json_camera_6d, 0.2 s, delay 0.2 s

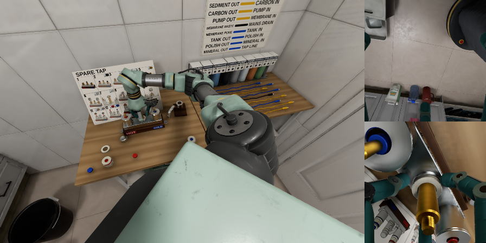R -221 -25 754, 0 63 77, -70 55 -46, 47, tips 0 -31 147, 27 15 147, -27 16 147. L -477 375 96, 0 64 77, 54 -65 54, 142, tips 0 82 147, 71 -41 147, -71 -41 147. Base. Head -57 50. Camera 652, 0 -63 -77
{"right": {"position": [-0.221, -0.025, 0.754], "rotation": [0.719, 0.540, -0.438, -0.695, 0.554, -0.458], "gripper": 0.047, "thumb": [0.000, -0.031, 0.147], "index": [0.027, 0.015, 0.147], "middle": [-0.027, 0.016, 0.147]}, "left": {"position": [-0.477, 0.375, 0.096], "rotation": [-0.843, -0.417, 0.341, 0.539, -0.650, 0.536], "gripper": 0.142, "thumb": [0.000, 0.082, 0.147], "index": [0.071, -0.041, 0.147], "middle": [-0.071, -0.041, 0.147]}, "base": [0.000, 0.000, 0.000], "head": [-1.002, 0.881]}

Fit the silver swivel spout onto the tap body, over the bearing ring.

{"right": {"position": [-0.220, -0.054, 0.719], "rotation": [0.737, 0.524, -0.427, -0.676, 0.568, -0.469], "gripper": 0.047, "thumb": [0.000, -0.031, 0.147], "index": [0.027, 0.015, 0.147], "middle": [-0.027, 0.016, 0.147]}, "left": {"position": [-0.477, 0.375, 0.097], "rotation": [-0.843, -0.416, 0.342, 0.539, -0.649, 0.537], "gripper": 0.142, "thumb": [0.000, 0.082, 0.147], "index": [0.071, -0.041, 0.147], "middle": [-0.071, -0.041, 0.147]}, "base": [0.000, 0.000, -0.001], "head": [-1.002, 0.881]}
